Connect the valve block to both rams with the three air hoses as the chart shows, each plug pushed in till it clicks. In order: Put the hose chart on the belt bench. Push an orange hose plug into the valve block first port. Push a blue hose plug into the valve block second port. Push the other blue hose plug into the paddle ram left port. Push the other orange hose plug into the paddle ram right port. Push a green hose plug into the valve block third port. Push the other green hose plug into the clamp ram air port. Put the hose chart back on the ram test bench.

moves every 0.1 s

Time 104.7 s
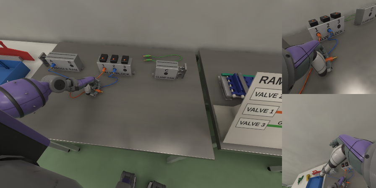C557 R496498314407523529530500595096t515488623i521606624m504606625r487607622e593533277 L441641346536593490474500403001t517464605i518441607m507457566r490459558e387567266 E516557

L500490500500499500500
L499491501499496499500
L498494501498492497500t502487493m500499499r500499499
L493494503498487496500
L487493506497483496500
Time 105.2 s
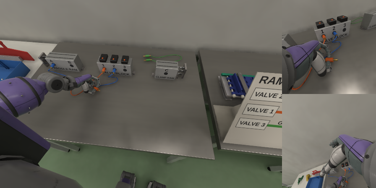C557 R496498314407523529530500596096t515488623i521606624m504606625r487607622e593533277 L439638346540592493485499401000t515464606i525443607m507456563r490458556e385564264 E516557

L482493509497482497500
L478494511498481498500
L475495512498481499500
L474495512498481501500
L473495512498481502500
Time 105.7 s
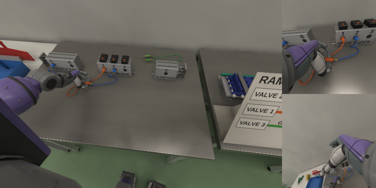C557 R496498314407523529530500596096t515488623i521606624m504606625r487607622e593533277 L428634353543590503519494402000t515464606i525443607m507456563r490458556e385566261 E516557

L473496512499481503500
L474497512500481503500
L477498511500482503500
L478498510500481504500
L479498509500481505500e510513501
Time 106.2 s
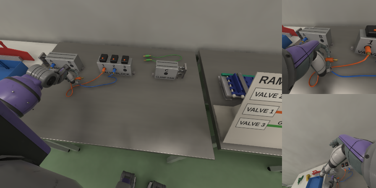C557 R496498314407523529530500595096t515488623i521606624m504606625r487607622e593533277 L413632360534592517555495417000t515464606i525443607m507456563r490458556e390573259 E516557

L481498508501481505500
L482498508501481505500
L485499507501482505500
L486499506502482505500
L488500505502482505500
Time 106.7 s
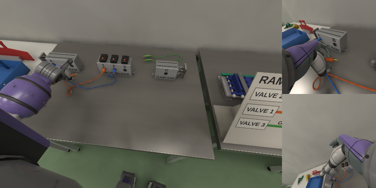C557 R496498314407523529530500595096t515488623i521606624m504606625r487607622e593533277 L403632364518594529580503441000t515464606i525443607m507456563r490458556e397581261 E516557

L489500505502482505500
L491500504502482505500
L492500503502482505500
L493500502503482505500
L494501502503482505500e517508513
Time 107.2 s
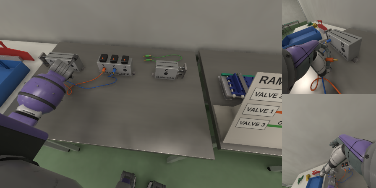C557 R496498314407523529530500595096t515488623i521606624m504606625r487607622e593533277 L398632366501593536594511468000t515464606i525443607m507456563r490458556e407588266 E516557

L496501502502485504500
L498500501502488503500
L499500500502491503500
L499501500501495502500
L499500500500498501500
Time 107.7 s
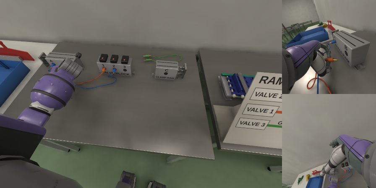C557 R496498314407523529530500595096t515488623i521606624m504606625r487607622e593533277 L396632366488592538598517488000t515464606i525443607m507456563r490458556e413590270 E516557

hold
hold
hold
L500500501t504489494i495509496m500499499r500499499
Lt504490495i495508496
L500500501t503491495
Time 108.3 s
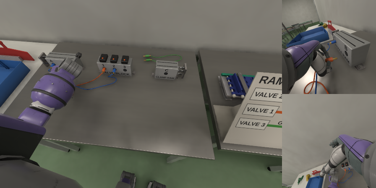C557 R496498314407523529530500595096t515488623i521606624m504606625r487607622e593533277 L396632367488592538598518488002t516465606i519441608m507455562r490457555e413590271 E516557

L500500501t502492496i500509496
L500500502t501492496i501508496
Lt502492496
Li501507497
hold
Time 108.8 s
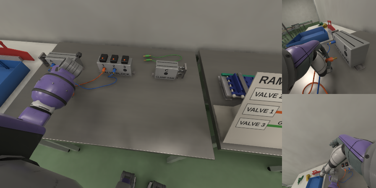C557 R496498314407523529530500595096t515488623i521606624m504606625r487607622e593533277 L396632367488592538598518488003t517466607i518442608m507455562r490457555e413590271 E516557

hold
L501500507500498500500
L502499513500496500500t501492497
L502499516500495500500
L502499515500495500500
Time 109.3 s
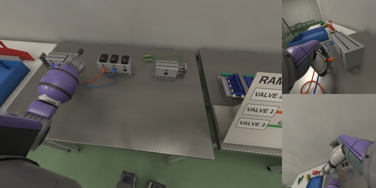C557 R496498314407523529530500595096t515488623i521606624m504606625r487607622e593533277 L397632372486592537598517494003t517466607i518441608m507455562r490457555e417590277 E516557

L501499511
L501500507
L501500505
L501499505
L501500504
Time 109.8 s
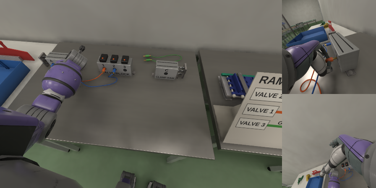C557 R496498314407523529530500595096t515488623i521606624m504606625r487607622e593533277 L397631376485592537598517495003t517466607i518441608m507455562r490457555e420588282 E516557

L500500504
hold
hold
hold
L500500501t502490495i502509495m500501501r500500501
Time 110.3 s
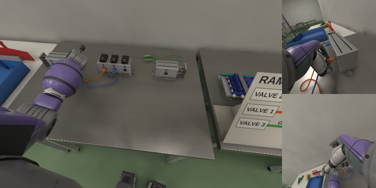C557 R496498314407523529530500595096t515488623i521606624m504606625r487607622e593533277 L397631377485592537598518495003t516466607i518441608m507455562r490457555e421588283 E516557

Lt503483490i503515491m500501502r500501502
L501500502t505475483i505522484
L501501503r499500500
L502500506m500499499
L503500508
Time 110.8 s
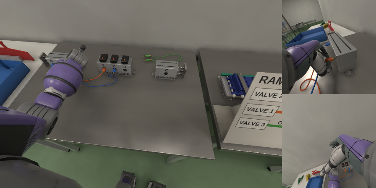C557 R496498314407523529530500595096t515488623i521606624m504606625r487607622e593533278 L398632378485592537598518496001t516464606i518442608m506455564r489457557e421588284 E516557

L505500510r500500499
L505500510
L506499511
L507500512
L507500512
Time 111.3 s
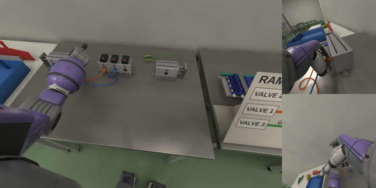C557 R496498314407523529530500595096t515488623i521606624m504606625r487607622e593533278 L399632381485592536598518496001t516463605i518441608m506455563r489457556e424587287 E516557

L506500510
L505499509
hold
hold
L503499506
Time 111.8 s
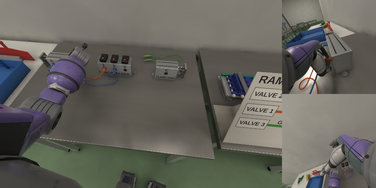C557 R496498314407523529530500595096t515488623i521606624m504606625r487607622e593533278 L399632381485592536598518496000t515463605i518440608m506455563r489457556e424587288 E516557

L502500503
L501500501
L500500499
L500500498
L500500498
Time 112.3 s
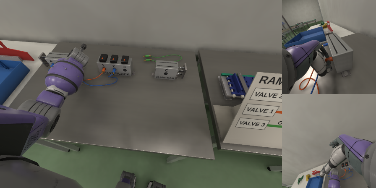C557 R496498314407523529530500596096t515488623i521606624m504606625r487607622e593533277 L398632380485592537598518495001t517464606i518441608m506455563r489457556e423587285 E516557

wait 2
Lt501487493i502513493
Lt499500500i500501500
L500501499t500501500i500499500
Lt500501500i500499500
Lt500501499i500499499
Lt500503501i500498500
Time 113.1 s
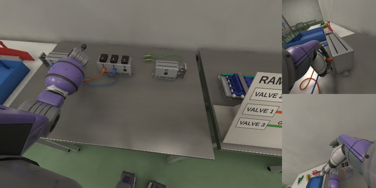C557 R496498314407523529530500595096t515488623i521606624m504606625r487607622e593533277 L398632380485592537598518495004t517466606i518439608m506455563r489457556e423587285 E516557

Lt500509501i499492499m500501504r500501504
Li499492499m500502507r500501505
Lt500505500i499496500m500502507r501501505
Lt501500499m500500506r501501505
Lm500500504r500501505
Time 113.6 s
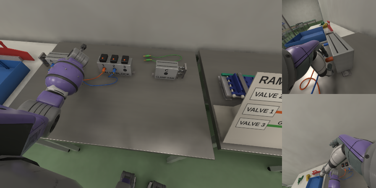C557 R496498314407523529530500595096t515488623i521606624m504606625r487607622e593533277 L398632380485592537598518495016t517475607i517431608m506457570r490458561e423587285 E516557

Lm500500503r500501504
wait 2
L500500501m500499501
hold
Lm499499501
Lm499500501
hold
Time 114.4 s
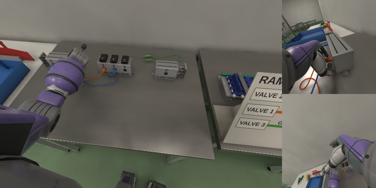C557 R496498314407523529530500595096t515488623i521606624m504606625r487607622e593533277 L398632380485592537598518495014t517473606i517432608m506456574r490460566e423587286 E516557

L500499499
L500496497
L501493495
L502489493e491499494
L502485490e490500492
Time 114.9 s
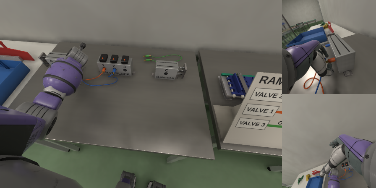C557 R496498314407523529530500596096t515488623i521606624m504606625r487607622e593533277 L399628377485592537598518495014t517473606i517432608m506456575r490460566e421588284 E516557

L502481488m501500500e490501490
L503479486
L502480489
L501484491
L501491494
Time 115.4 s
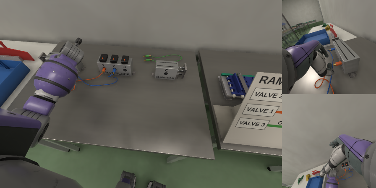C557 R496498314407523529530500596096t515488623i521606624m504606625r487607622e593533277 L400618371485592537598518495014t517473606i517432608m507456575r490460566e416588279 E516557

hold
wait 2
Rm500499500
Ri498500500m500485500r500492501
Ri496500500m500453485r500462496
Ri495500500m501446465r502438471
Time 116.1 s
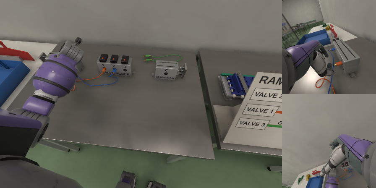C557 R496498314407523529530500595092t515488623i519605624m504584623r487592623e593533277 L400618371485592537598518495014t517473606i517432608m507456575r490460566e416588279 E516557

Rm502460454r502448450
Ri498500500m502484466r503475455
Rr501496474
Rm501499495r500500491
Rr500501496
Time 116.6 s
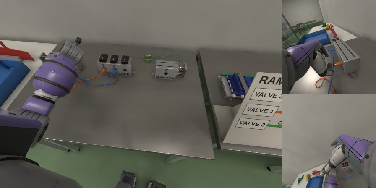C557 R496498314407523529530500595072t515488623i515605624m506544575r490540568e593533277 L400618371485592537598518495014t517473606i517432608m507456575r490460566e416588279 E516557

R501501501500500499500t500505501i500495501 L503495499501502499500
R502504501499501498500t500511502i500489502r500500499 L507487496502506498500
R504507502499501497500t500512501i500488501 L511478493504510497500
R506510503499501496500t500511499i500487495 L515470491505514495500
R507513504498502495500t500510493 L519465491506516494500e481495482
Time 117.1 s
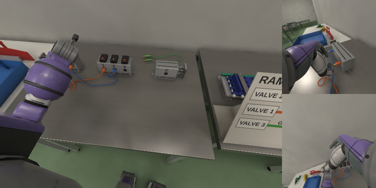C557 R498501315408527530531500595051t515501624i515590625m507544575r490540566e594533276 L405609369495590543598513483014t517473606i517432608m507456575r490460566e411588273 E516557

R507513504498502494500t500505496i500496494 L520463491506517494500
R507513505498502494500t500503497i499500500 L521462491506518495500
R508513505498503494500t500499500i500500499 L522462491505518495500
R508514504498503495500t500500498i500500499 L523461492505517495500
R508514504498502495500t498501498 L523460493505517495500e488491498
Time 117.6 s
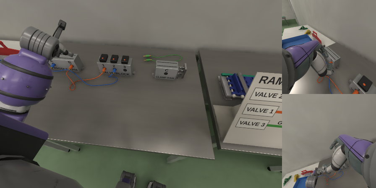C557 R502509318413537533535500594043t516507620i515586619m507544575r490540566e597534274 L417589364519585550588508454014t517473606i517432608m507456575r490460566e404585267 E516557

R508514505498502495500t500501498 L524461493504518495500e488490501
R508513505498502495500t500500499 L525460494504518495500e491490505
R509513505498502495500 L527457495504518495500e493489510
R509514505498502495500 L527457495503518495500e494487515
R509514505498502495500 L528457496502518495500e495485520
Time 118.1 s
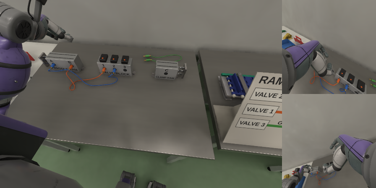C557 R507516320418546534538501592042t515508618i515586619m507544575r490540566e599535271 L432566361542578546569505428014t517473606i517432608m507456575r490460566e399579271 E516557

R509513504499502495500 L528458497501518495500e497483523
R509513504499502495500 L529457497501518494500e498480526
R509514504498502496500 L530457498501518494500
R508513504498502497500 L527462499500516495500
R507509504499501497500 L522466500500514496500
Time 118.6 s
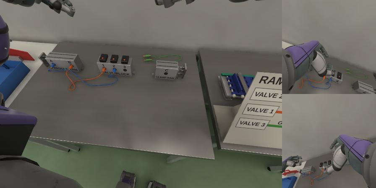C557 R512524323423553535542500591042t515508618i515586619m507544575r490540566e602536268 L448544358561573530543501410014t517473606i517432608m507456575r490460566e398568285 E516557

R505507503499501497500 L515476500500510496500
R503505501 L510484500500507497500
R502503501 L507490500500505498500
hold
hold
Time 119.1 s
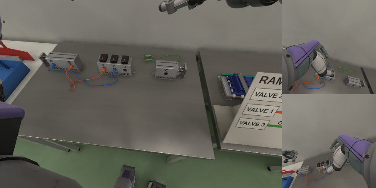C557 R513526324425555536543500591042t515508618i515586619m507544575r490540566e603537267 L454535358567571522532500405014t517473606i517432608m507456575r490460566e399563290 E516557

hold
hold
B502501506
B505502517
B508504531
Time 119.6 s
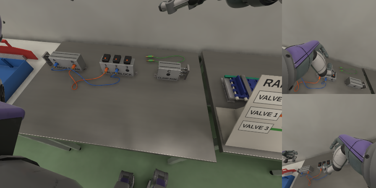C557 R513526324425555536543500590042t515508618i515586619m507544575r490540566e603537266 L454535358567571522532500405014t517473606i517432608m507456575r490460566e400563291 E516557

R499501501 B510506542
B513508553
B516510561
B518511568
B519511574
